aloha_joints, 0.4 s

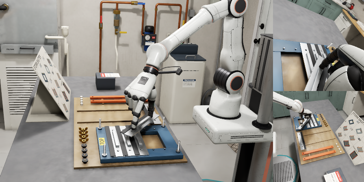R joints -11 0 125 34 35 -80, 525 190 88, 1 -2 -100, 66 75 -1, 83, tips 21 -5 177, 22 134 178, 9 64 89, -14 60 80, -31 59 72. Torso joints 475. Base. Camera 796 1361 645, -19 -92 -34, -98 18 5
[-0.199, 0.008, 2.186, 0.602, 0.618, -1.399, 0.61, 0.021, -0.005, 0.177, 0.022, 0.134, 0.178, 0.009, 0.064, 0.089, -0.014, 0.060, 0.080, -0.031, 0.059, 0.072, 0.475, 0.000, 0.000, 0.000]

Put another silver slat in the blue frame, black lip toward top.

[-0.223, 0.167, 2.012, 0.551, 0.990, -1.926, 0.50, 0.022, 0.016, 0.179, 0.022, 0.114, 0.180, 0.009, 0.064, 0.089, -0.014, 0.061, 0.079, -0.030, 0.059, 0.073, 0.475, 0.000, 0.000, 0.000]
